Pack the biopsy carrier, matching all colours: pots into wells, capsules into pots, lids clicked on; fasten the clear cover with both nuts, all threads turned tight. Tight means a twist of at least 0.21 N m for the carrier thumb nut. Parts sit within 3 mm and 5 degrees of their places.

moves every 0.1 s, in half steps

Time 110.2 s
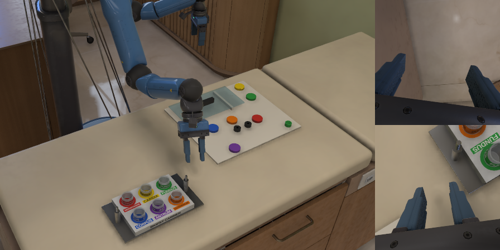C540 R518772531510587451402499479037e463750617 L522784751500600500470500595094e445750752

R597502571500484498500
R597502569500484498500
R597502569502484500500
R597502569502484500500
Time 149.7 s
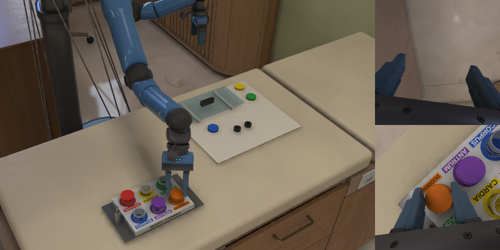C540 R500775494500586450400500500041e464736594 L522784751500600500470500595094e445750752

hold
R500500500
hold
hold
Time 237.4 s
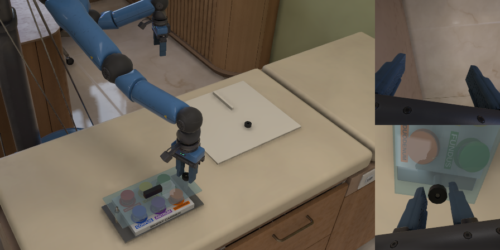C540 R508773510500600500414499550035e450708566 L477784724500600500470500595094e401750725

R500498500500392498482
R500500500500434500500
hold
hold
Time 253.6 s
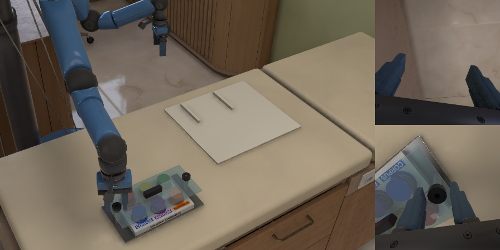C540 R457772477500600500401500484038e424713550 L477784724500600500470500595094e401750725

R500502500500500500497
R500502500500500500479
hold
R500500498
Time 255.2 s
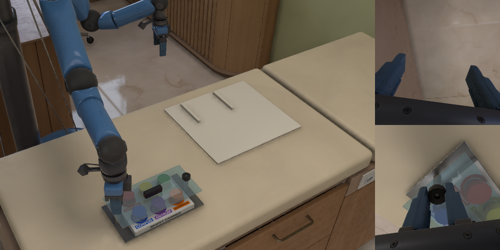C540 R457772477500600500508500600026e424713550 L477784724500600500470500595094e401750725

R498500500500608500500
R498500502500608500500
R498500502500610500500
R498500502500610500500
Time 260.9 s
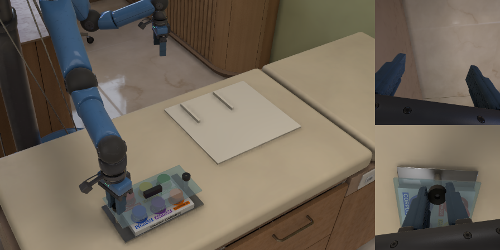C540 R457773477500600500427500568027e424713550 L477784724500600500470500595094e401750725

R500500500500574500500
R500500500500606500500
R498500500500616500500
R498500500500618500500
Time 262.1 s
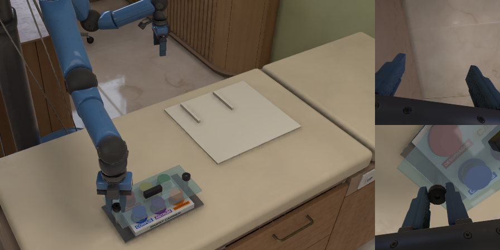C540 R457773477500600500599500489027e424713550 L477784724500600500470500595094e401750725

R500500502500616500500
R500500502500616500500
R500500502500618500500
R500500502500618500500
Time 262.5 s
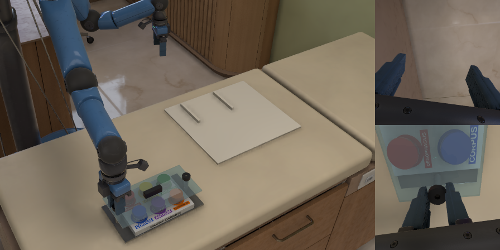C540 R457773477500600500553500415027e424712550 L477784724500600500470500595094e401750725

R500500502500616500500
R500500502500616500500
R500500500500618500500
R500500500500616500500
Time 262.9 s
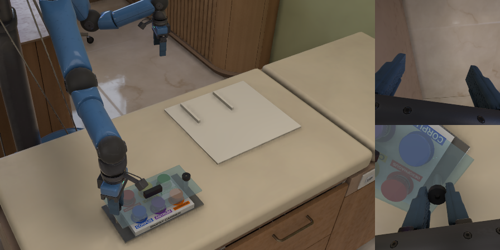C540 R457773477500600500466500406027e424712550 L477784724500600500470500595094e401750725

R500500500500616500500
R500500500500590500500
R500500500500542500500
hold
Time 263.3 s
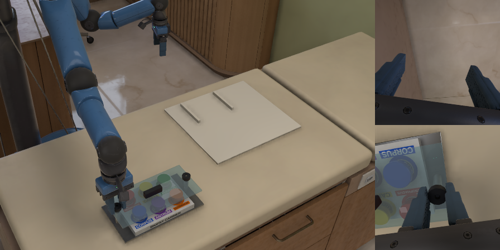C540 R457773477500600500417500444027e424712550 L477784724500600500470500595094e401750725

hold
R500500500500500500510
R500500500500500500508
hold
hold
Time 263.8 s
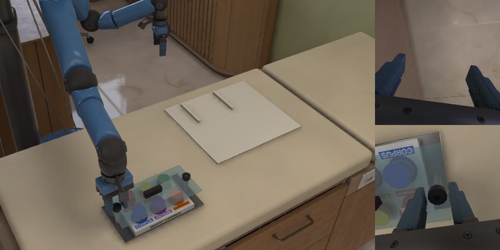C540 R457773477500600500417500444036e424712550 L477784724500600500470500595094e401750725

hold
hold
R500498500500492500500
R500498500500450500500
R500498500500406500500
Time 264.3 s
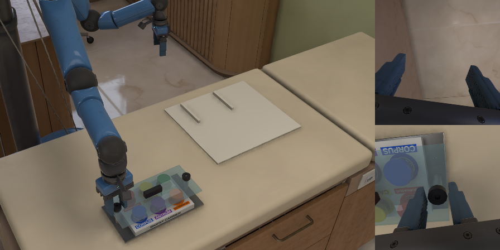C540 R457773477500600500428500431035e424712550 L477784724500600500470500595094e401750725

R500500500500388500500
R500500500500384500500
R500498500500384500500
R500498502500384500500
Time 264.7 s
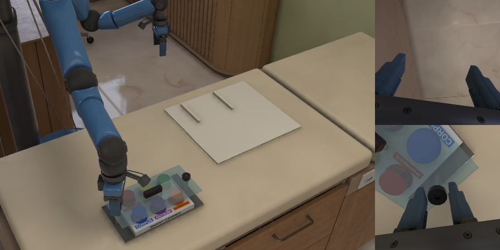C540 R457773477500600500507500400035e424712550 L477784724500600500470500595094e401750725

R500500502500384500500
R500500500500382500500
R500498500500382500500
R498498500500384500500
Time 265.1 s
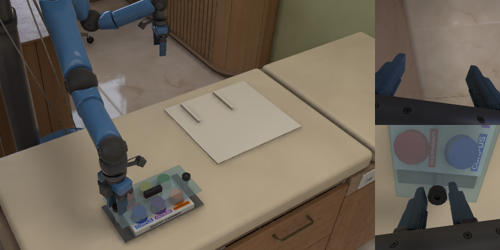C540 R457773477500600500583500444035e424713550 L477784724500600500470500595094e401750725

R498500500500384500500
R500500500502384500500
R500500500502384500500
R500498500500384500500
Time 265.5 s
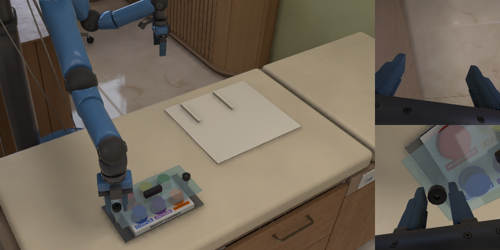C540 R457773477500600500596500529035e424712550 L477784724500600500470500595094e401750725

R500498500500384500500
R500498500500384500500
R500500500500384500500
R498500500500382500500
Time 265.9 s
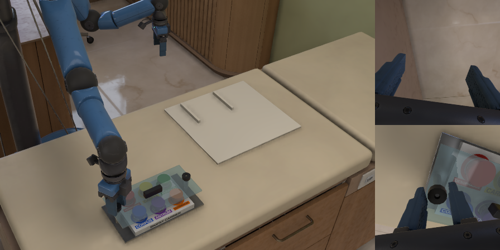C540 R457773477500600500537500593035e424712550 L477784724500600500470500595094e401750725

R500498500500382500500
R500500500500384500500
R500500500500384500500
R500498500500392500482
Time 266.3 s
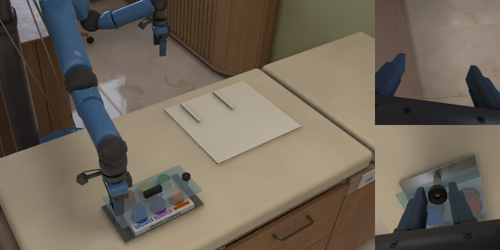C540 R457773477500600500450500587035e424712550 L477784724500600500470500595094e401750725

R500498500500434500500
R500498502500478500500
hold
R500500500500508500500
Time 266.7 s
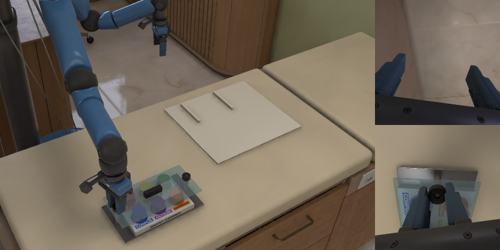C540 R457773477500600500427500568026e424712550 L477784724500600500470500595094e401750725

R500500500500550498500
R500500500500594500500
R500500500500612500500
R500500500500616500500
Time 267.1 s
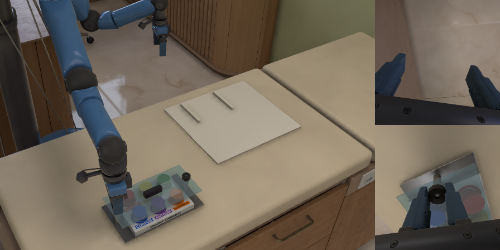C540 R457773477500600500478500597026e424712550 L477784724500600500470500595094e401750725

R500500500500616500500
R500500500500616500500
R500500500500618500500
R500500500500618500500
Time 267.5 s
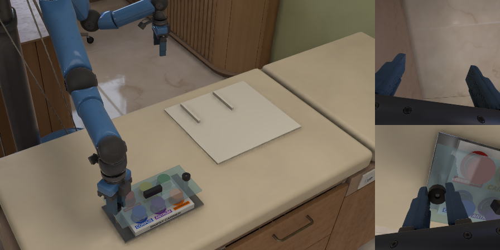C540 R457773477500600500562500578026e424712550 L477784724500600500470500595094e401750725

R500500502500616500500
R500500502500616500500
R500500502500616500500
R500500502500616500500
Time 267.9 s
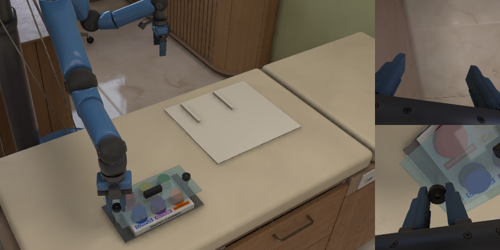C540 R457773477500600500600500500026e424713550 L477784724500600500470500595094e401750725

R500500502500618500500
R500500502500618500500
R500500502502616500500
R500500502502616500500
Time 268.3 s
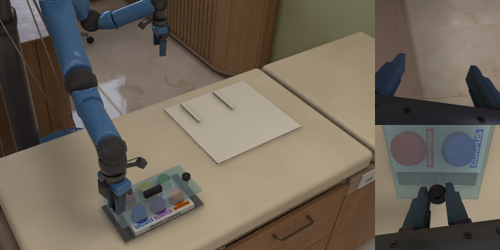C540 R457773477500600500562500422026e424713550 L477784724500600500470500595094e401750725

R500500502500616500500
R500500502500618500500
R500500500500618500500
R500500500500616500500
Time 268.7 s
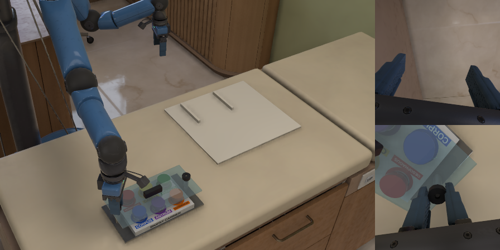C540 R457773477500600500477500403026e424713550 L477784724500600500470500595094e401750725

R500500500500616500500
R500500500500608500500
R500500500500568500500
hold
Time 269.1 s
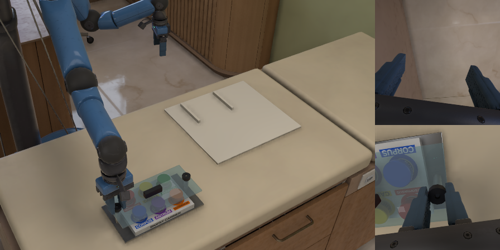C540 R457773477500600500418500443026e424713550 L477784724500600500470500595094e401750725

hold
hold
R500500500500500500510
R500500500500500500509
hold
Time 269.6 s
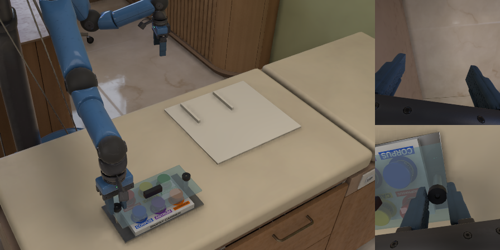C540 R457773477500600500417500444036e424713550 L477784724500600500470500595094e401750725

hold
R500498500500474500500
R500498500500426500500
R500498500500394500500
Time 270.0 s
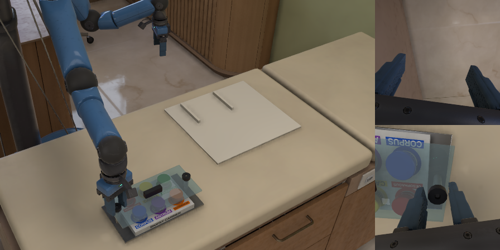C540 R457773477500600500443500418035e424712550 L477784724500600500470500595094e401750725

R500500500500384500500
R500500500500382500500
R500500502500384500500
R500498502500384500500
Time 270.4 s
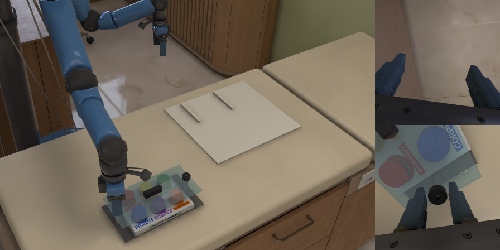C540 R457773477500600500529500404035e424713550 L477784724500600500470500595094e401750725

R500498500502384500500
R498500500502384500500
R498500500500384500500
R500500500500384500500
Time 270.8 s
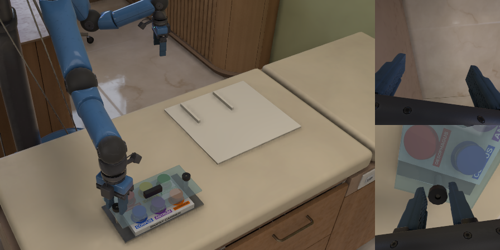C540 R457773477500600500593500463035e424713550 L477784724500600500470500595094e401750725

R500498500500384500500
R500498500500382500500
R500500500500382500500
R500498500500384500500
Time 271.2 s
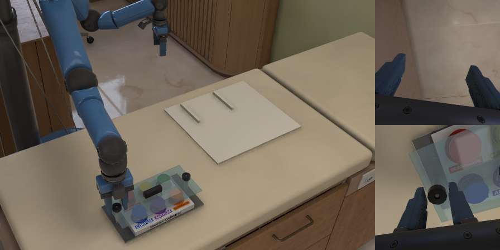C540 R457773477500600500586500550035e424713550 L477784724500600500470500595094e401750725

R500498500500384500500
R498500500500384500500
R498500500500384500500
R500498500500384500500
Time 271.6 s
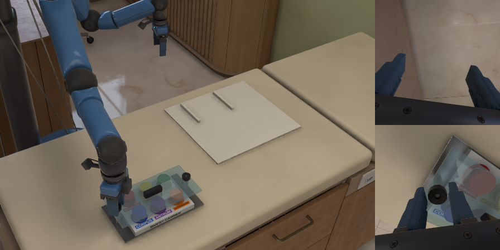C540 R457773477500600500515500599035e424713550 L477784724500600500470500595094e401750725

R500498500500384500500
R500500502500382500500
R500500502500384500500
R500498500500410500482
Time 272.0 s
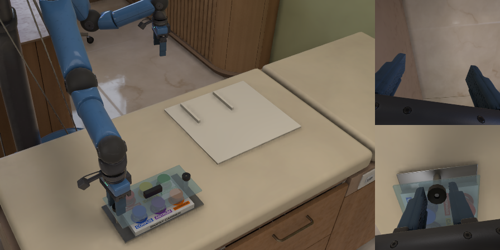C540 R457773477500600500434500575035e424713550 L477784724500600500470500595094e401750725

R500498500500458500500
hold
hold
hold
R498500500500500500500
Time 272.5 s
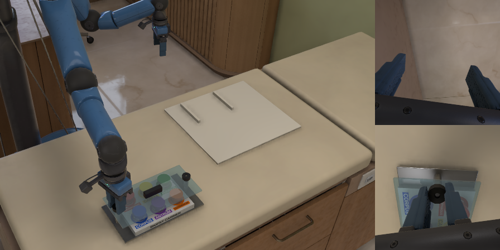C540 R457773477500600500427500568025e424713550 L477784724500600500470500595094e401750725

R498500500500526500500
R500500500500574500500
R500500500500606500500
R500500500500616500500
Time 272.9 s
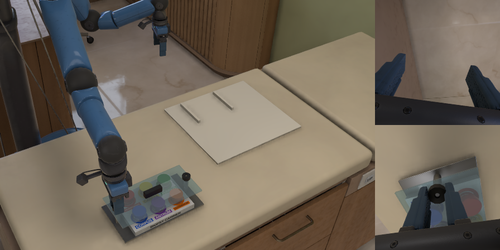C540 R457773477500600500457500590025e424713550 L477784724500600500470500595094e401750725

R498500500500616500500
R498500500500616500500
R498500500500618500500
R498500502500618500500
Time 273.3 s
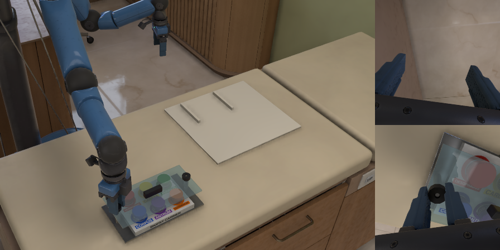C540 R457773477500600500553500585025e424713550 L477784724500600500470500595094e401750725

R498500502500616500500
R500500502500616500500
R500500502500616500500
R500500502500616500500
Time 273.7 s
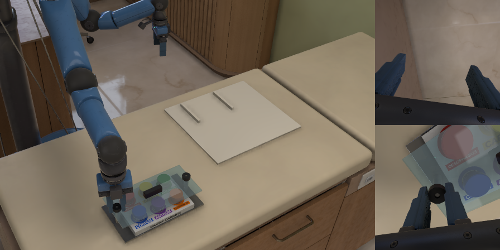C540 R457773477500600500599500511025e424713550 L477784724500600500470500595094e401750725

R500500502500616500500
R500500502500618500500
R500500502500618500500
R500500502502616500500
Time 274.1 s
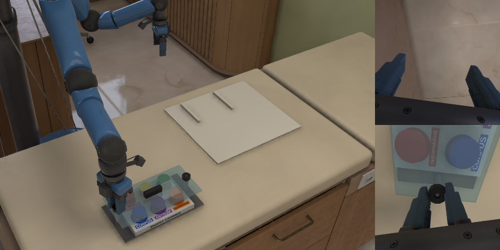C540 R457773477500600500570500429025e424713550 L477784724500600500470500595094e401750725

R500500502502616500500
R500500502500616500500
R500500502500616500500
R500500500500618500500
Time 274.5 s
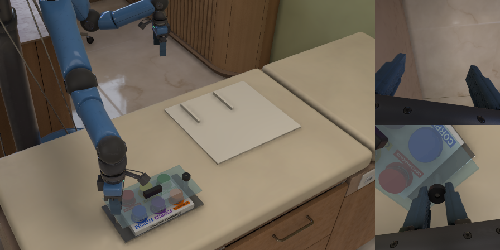C540 R456773477500600500489500401025e424713550 L477784724500600500470500595094e401750725

R500500500500618500500
R502500500500616500500
R502500500500588500500
R500500500500542500500
